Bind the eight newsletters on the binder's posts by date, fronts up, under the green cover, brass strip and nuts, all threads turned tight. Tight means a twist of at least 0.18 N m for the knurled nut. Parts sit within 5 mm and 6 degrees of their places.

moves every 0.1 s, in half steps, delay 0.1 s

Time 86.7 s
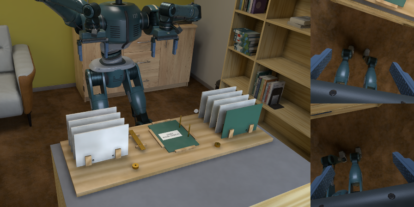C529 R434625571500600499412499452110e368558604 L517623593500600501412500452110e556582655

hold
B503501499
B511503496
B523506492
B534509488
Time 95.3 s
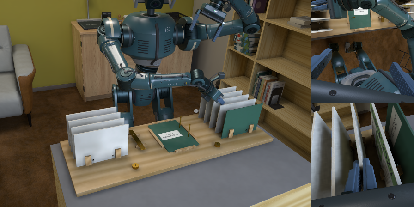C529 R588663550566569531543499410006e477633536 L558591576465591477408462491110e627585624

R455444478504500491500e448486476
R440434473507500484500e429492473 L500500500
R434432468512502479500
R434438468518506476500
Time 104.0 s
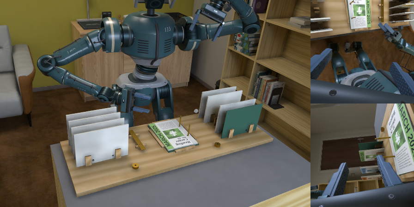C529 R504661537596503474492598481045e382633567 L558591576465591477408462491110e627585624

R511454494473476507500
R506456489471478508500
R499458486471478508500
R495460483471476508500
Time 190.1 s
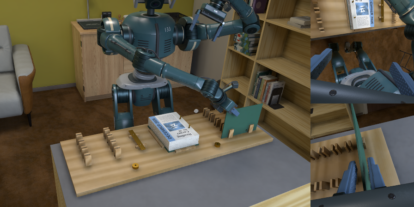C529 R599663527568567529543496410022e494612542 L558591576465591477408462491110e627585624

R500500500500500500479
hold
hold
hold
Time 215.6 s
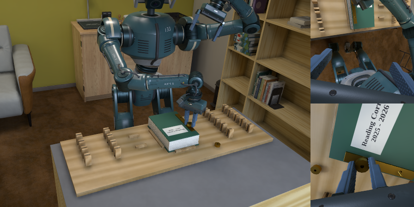C529 R548678521499600499430500571024e476635536 L558591576465591477408462491110e627585624

R496502493500602502500
R496502493500564500500
R496502493498524500500
hold
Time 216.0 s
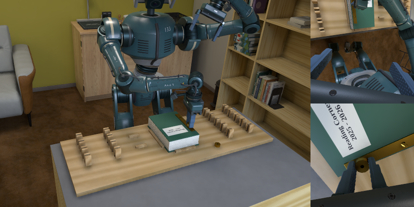C529 R548678522499600499481501598024e476637538 L558591576465591477408462491110e627585624

hold
R496502493498502500510
R496502493498502500507
hold
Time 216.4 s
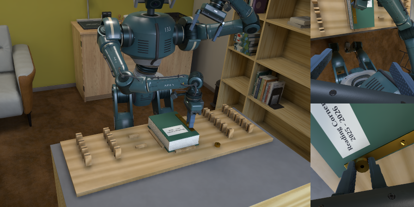C529 R548679521499600499482501598031e476638538 L558591576465591477408462491110e627585624

hold
R500498500500492500500
R500498500500454500500e496486493
R500498500500412500500
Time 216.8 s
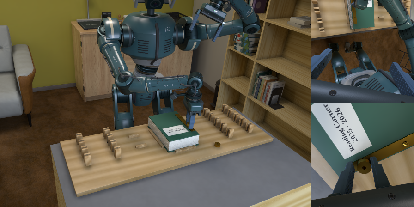C529 R547679521499600499476501597031e476636537 L558591576465591477408462491110e627585624

R500498500500394500500
R500500500500392500500
R500500500500392500500e496480489
R500500500500390500500
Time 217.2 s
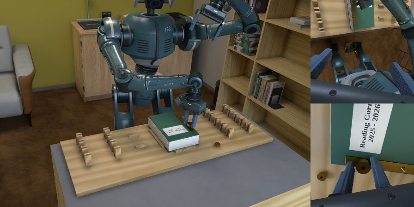C529 R547678521498600499414499551031e475632535 L558591576465591477408462491110e627585624

R500500500500390500500
R500500502500392500500
R500500502500392500500
R500500500500390502500e499480494
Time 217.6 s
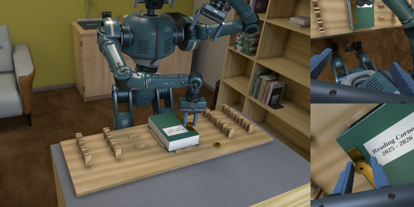C529 R547678521499600498404498471031e474630534 L558591576465591477408462491110e627585624

R500500500500390500500
R500500500500390500500
R498500500500392500500
R500500500500392500500
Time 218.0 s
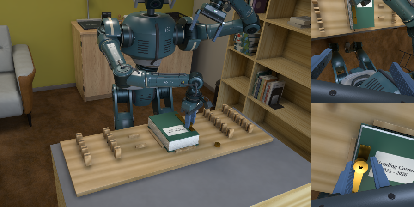C529 R547678521498600498457498410031e474626533 L558591576465591477408462491110e627585624

R500500500500390500500e501484496
R500500500500390500500
R500500500500392500500
R500500500500390500500
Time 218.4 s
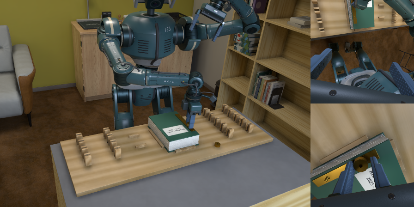C529 R547679521499600499538499407031e474624532 L558591576465591477408462491110e627585624

R500498500500390500500e501482496
R500500500500392500500
R500500500500392500500
R500500500500392500500
